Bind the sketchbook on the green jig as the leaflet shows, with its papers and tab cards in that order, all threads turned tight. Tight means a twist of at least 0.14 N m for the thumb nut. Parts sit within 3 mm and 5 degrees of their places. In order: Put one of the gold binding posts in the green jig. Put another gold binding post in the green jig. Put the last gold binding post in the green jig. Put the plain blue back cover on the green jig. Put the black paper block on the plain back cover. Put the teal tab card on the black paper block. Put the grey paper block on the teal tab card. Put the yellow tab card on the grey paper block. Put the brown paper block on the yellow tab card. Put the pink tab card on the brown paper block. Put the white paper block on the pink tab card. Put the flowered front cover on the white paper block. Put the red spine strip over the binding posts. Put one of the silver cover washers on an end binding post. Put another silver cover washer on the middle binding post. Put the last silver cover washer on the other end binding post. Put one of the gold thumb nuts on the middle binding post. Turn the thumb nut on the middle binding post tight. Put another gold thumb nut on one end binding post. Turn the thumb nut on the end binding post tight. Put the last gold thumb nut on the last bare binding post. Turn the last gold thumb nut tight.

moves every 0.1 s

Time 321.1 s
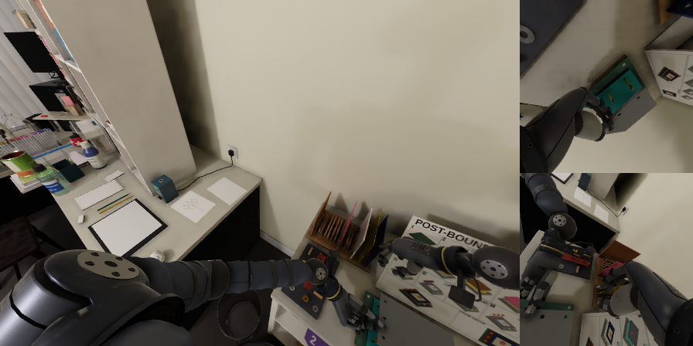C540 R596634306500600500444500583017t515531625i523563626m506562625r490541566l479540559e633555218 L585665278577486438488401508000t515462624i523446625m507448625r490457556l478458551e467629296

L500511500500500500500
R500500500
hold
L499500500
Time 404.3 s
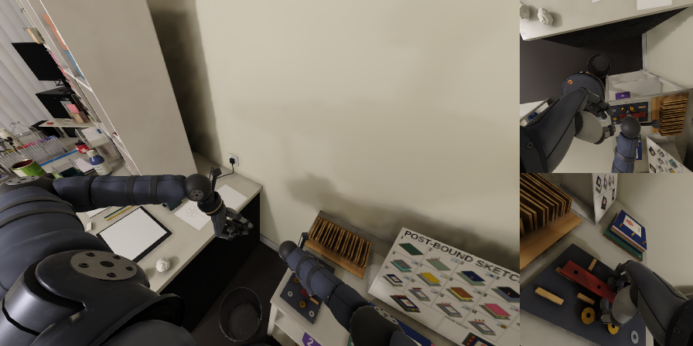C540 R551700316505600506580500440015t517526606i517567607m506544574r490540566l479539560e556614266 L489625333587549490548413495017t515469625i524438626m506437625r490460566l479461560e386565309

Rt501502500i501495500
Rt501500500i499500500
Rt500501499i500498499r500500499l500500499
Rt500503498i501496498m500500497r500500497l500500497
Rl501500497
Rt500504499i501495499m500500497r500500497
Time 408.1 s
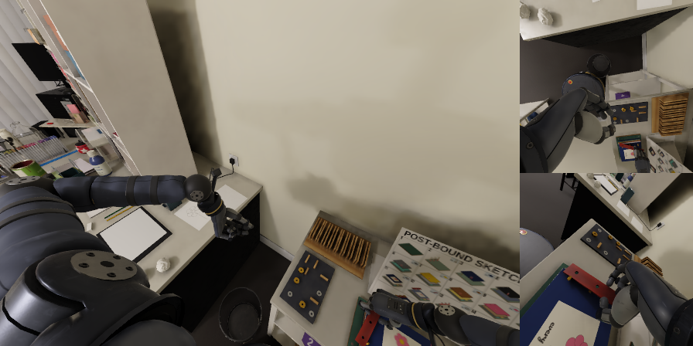C540 R594685287500600500420500560013t518527607i518566608m506545562r490543556l478542551e628574231 L489626333587549490548413495017t515469625i524438626m506437625r490460566l479461560e386565309

hold
hold
R500500500t498503499i501493497
R498500501499500501500t498504498i501492496
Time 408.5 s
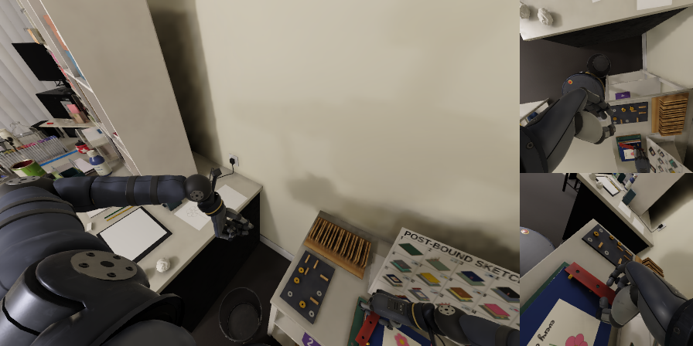C540 R595686287501600501419500558014t518527607i518566608m506545562r490543556l478542551e628574230 L489626333587549490548413495017t515469625i524438626m506437625r490460566l479461560e386565309

R497499503
R497499503497499502500
R498498502495499503500t500505497
R499497502493500505500e498502505
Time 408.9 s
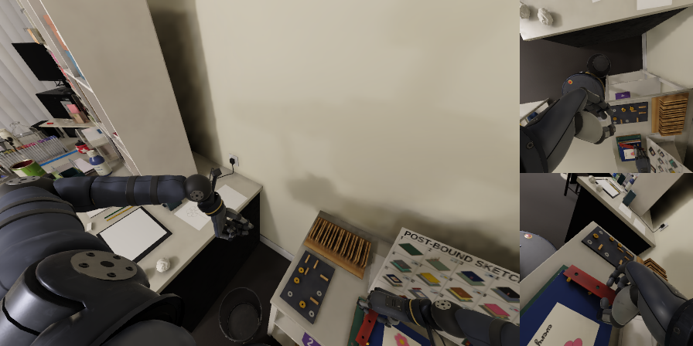C540 R593685288497600496418500557013t516527607i517566608m506545562r490543556l478542551e628574233 L489626333587549490548413495017t515469625i524438626m506437625r490460566l479461560e386565309

R500497501492500506500
R500498500492500506500e497506504
R501497501492500505500
R501498501493500505500e496506505
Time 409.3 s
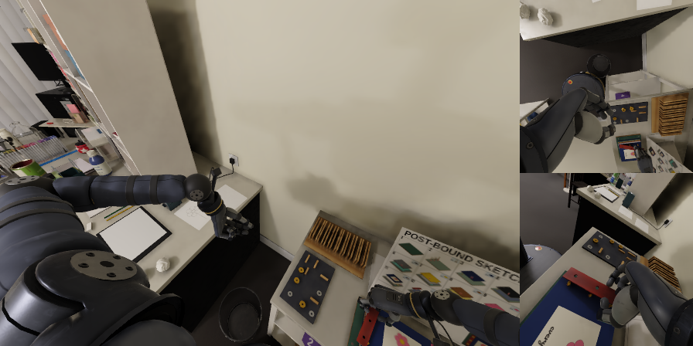C540 R593684288489598484418500557013t517527607i517566608m506545562r490543556l478542551e626575236 L489625333587549490548413495017t515469625i524438626m506437625r490460566l479461560e386565309

R500498501495500504500
R499499500497500502500
R500500500
hold
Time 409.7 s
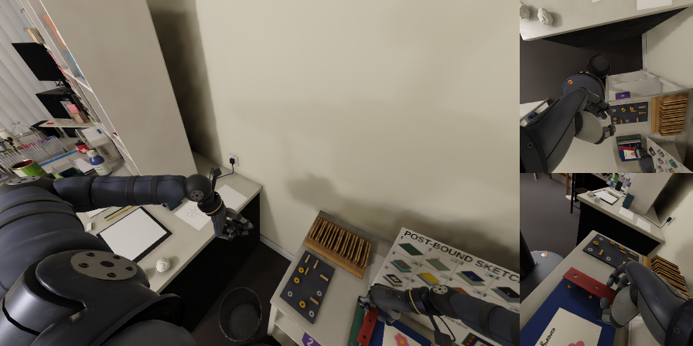C540 R593683288485597479418500558013t517527607i517566608m506545562r490543556l478542551e625577237 L489626333587549490548413495017t515469625i524438626m506437625r490460566l479461560e386565309

hold
R500501499499498501500
R501502498497496502500
R502503497496494503500
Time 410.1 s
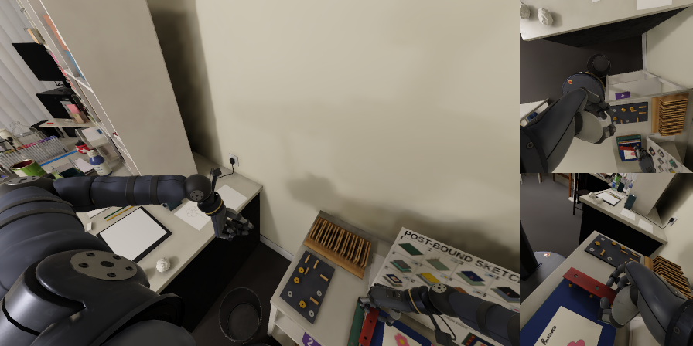C540 R593684287484596477417500555013t517527607i517566608m506545562r490543556l478542551e625578238 L489625333587549490548413495017t515469625i524438626m506437625r490460566l479461560e386565310

R502504497495493503500e493511508
R502505498496495502500e494512505
R501505498498497501500e496510502
R501503499
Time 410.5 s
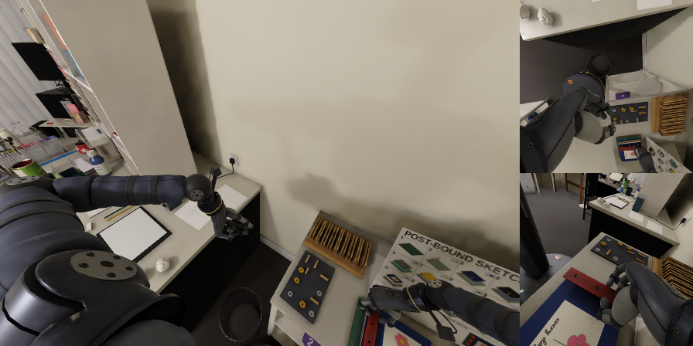C540 R594685286483594470413500549013t517527607i517566608m506545562r490543556l478542551e622582240 L489625333587549490548413495017t515469625i524438626m506437625r490460566l479461560e386565309

hold
R500500500
hold
hold
R500501500
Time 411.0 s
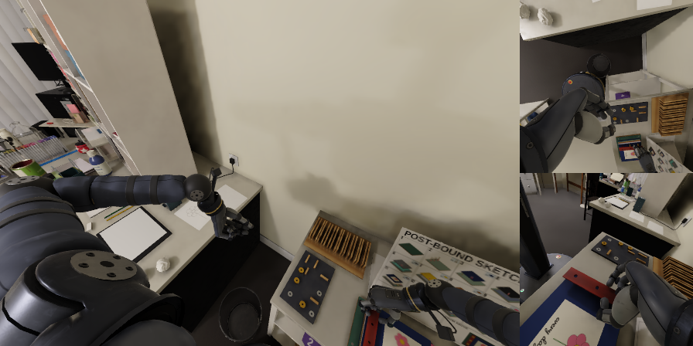C540 R594686286483594470412500548013t517527607i517566608m506545562r490543556l478542551e622583240 L489625333587549490548413495017t515469625i524438626m506437625r490460566l479461560e386565309

R500503500
R499505500
R500506500
R500506500501500500500
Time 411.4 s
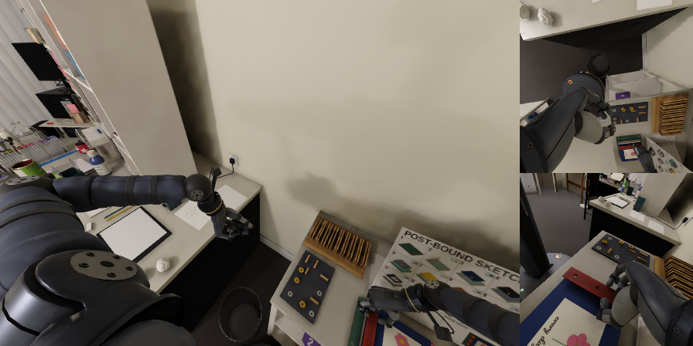C540 R594688286483594470412500548013t517527607i517566608m506545562r490543556l478542551e621584241 L489625333587549490548413495017t515469625i524438626m506437625r490460566l479461560e386565309

R500506500502500499500
R500506500503500498500
R499505500503500498500
R499503500502500498500
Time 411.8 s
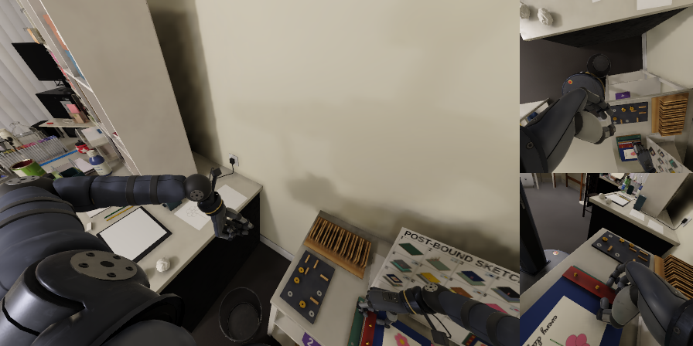C540 R594691286485595474412500548013t517527607i517566608m506545562r490543556l478542551e621585240 L489625333587549490548413495017t515469625i524438626m506437625r490460566l479461560e386565309

hold
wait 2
Rt500504498i501494497
Rt500501499i500498499
Rt500499500i500501500
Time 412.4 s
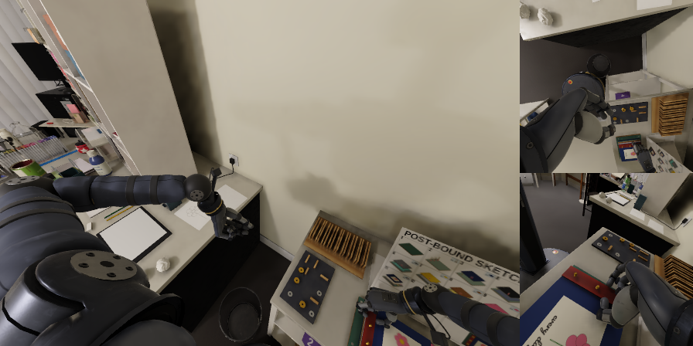C540 R594691286486596474412500548013t517527607i517566608m506545562r490543556l478542551e621585240 L489625333587549490548413495017t515469625i524438626m506437625r490460566l479461560e386565309

Rt500498500i500502500
Rt499496501i499504500
Rt499494501i499507500m500499502r500499502l500499501
Rt499496500m500499506r500498504l501498503
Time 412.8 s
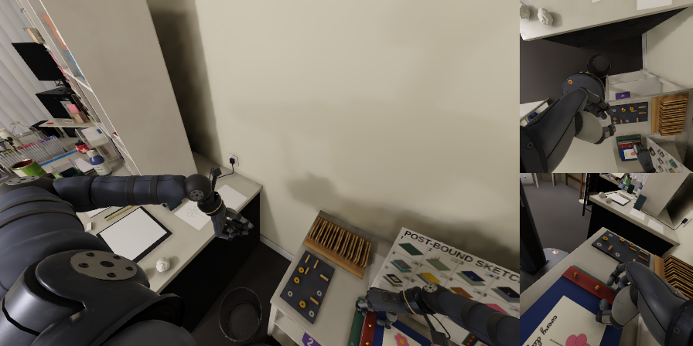C540 R594691286486596474412500548019t516523607i517570608m506545563r490543556l478542551e621585240 L489625333587549490548413495017t515469625i524438626m506437625r490460566l479461560e386565309

Rt500498499m500500507l501497504
R500499500m500500506r500499506l501499505
R500492500m500500506r500499505
R498486501500501500500m500499505r500500504l500500503
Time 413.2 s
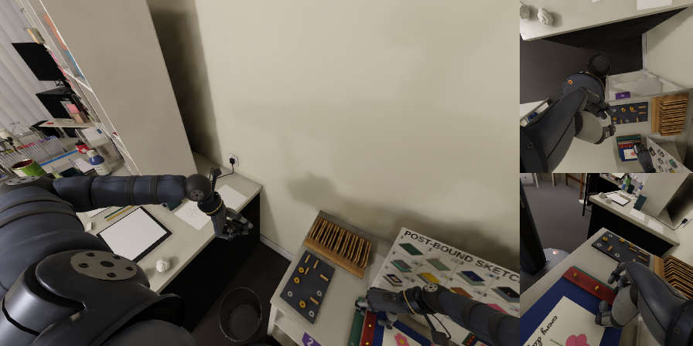C540 R594689286486596474412500548022t516521606i516573608m506544571r490541562l479539557e622584239 L489625333587549490548413495017t515469625i524438626m506437625r490460566l479461560e386565309

R484487509502507499500r500500502
R468491518505515497500t501504500i501496500r500500503l500500502
R456495524507523494500t500502499i500498499r500500502
R450498528508529493500t501504499i501496499m500500498r500500499l501500499
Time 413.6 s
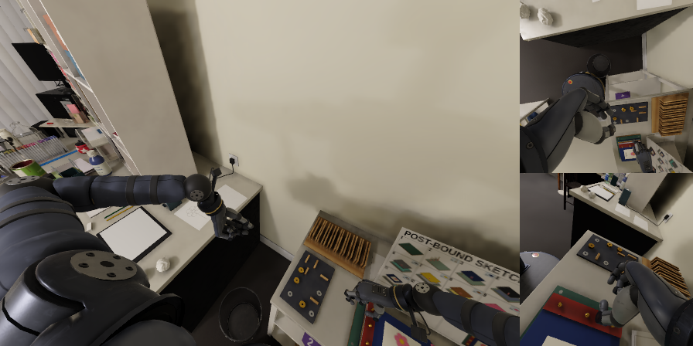C540 R582685293487598483425501566019t517523606i517571608m506543574r490540566l478539559e624579239 L489625333587549490549413495017t515469625i524438626m506437625r490460566l479461560e386565310

R448499529508531492500t501500500i500499500m500501500r500500501l500500501
R451500528507531491500t500501500i500498500r500500499l501500500e474485552
R462508523505527491500t500500501i500500501m500500501r500500501l500500501e470502543
R473519515503521492500t499501500i500497500e474522524
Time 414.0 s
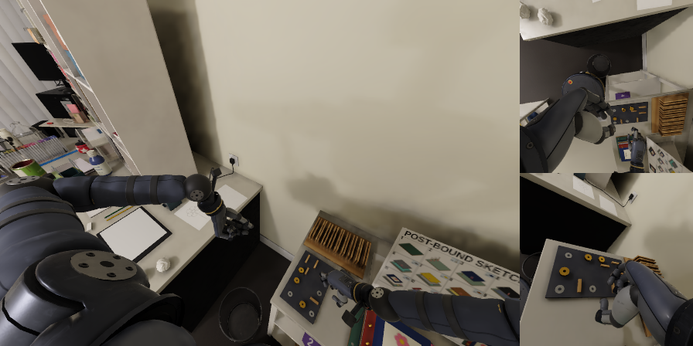C540 R562687305495600497461500592017t517524606i517569607m506544574r490540565l479539559e615575257 L489625333587549490548413495017t515469625i524438626m506437625r490460566l479461560e386565309

R485521507503514495500t500501500i500499500e483529507
R495518501502508497500t500502499i500498499e492526496
R500511500t500501500i500501500e498516494
Re500506497
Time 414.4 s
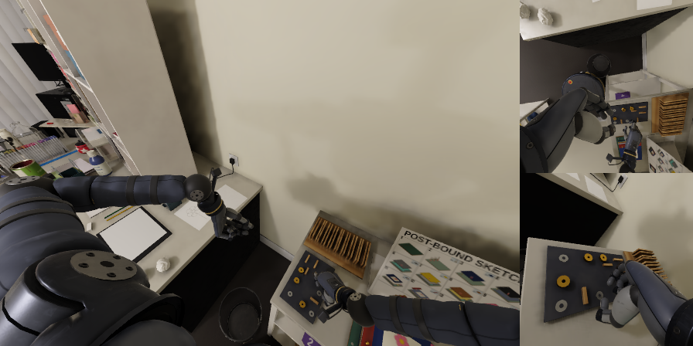C540 R558694308500600500474500597014t517526606i517568607m506543574r490540566l479539559e610585258 L489625333587549490549413495017t515469625i524438626m506437625r490460566l479461560e386565310

Ri500500501
hold
R500500500
Re504508490
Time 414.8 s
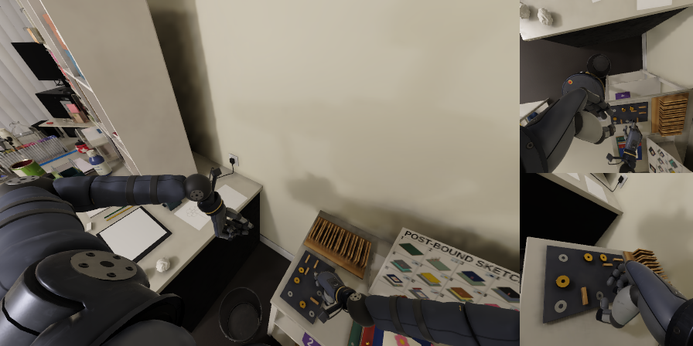C540 R558694307500600500474500597014t517526606i517568608m506543574r490540566l479539559e610585258 L489625333587549490548413495017t515469625i524438626m506437625r490460566l479461560e386565309

Re507516480
Re508520474
R500500500e506521474
Re503521475
